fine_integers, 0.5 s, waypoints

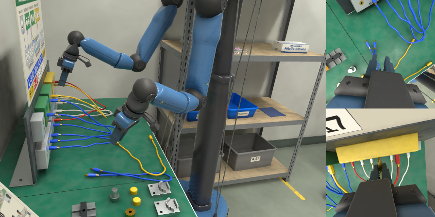R 620 -170 186, 34 0 -94, 1 -100 0, 12. L 423 335 146, 34 -31 -89, -67 -74 0, 24. Base. Camera 528 1146 613, -29 -87 -39, -96 28 7
61988,-16967,18619,-30934,-216,-5425,1156,42265,33466,14569,27030,-10482,6555,2356,0,0,0

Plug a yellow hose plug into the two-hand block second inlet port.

63495,-16930,18668,-30854,-194,-5615,30,42258,33468,14571,27030,-10481,6555,2356,-18,0,-3
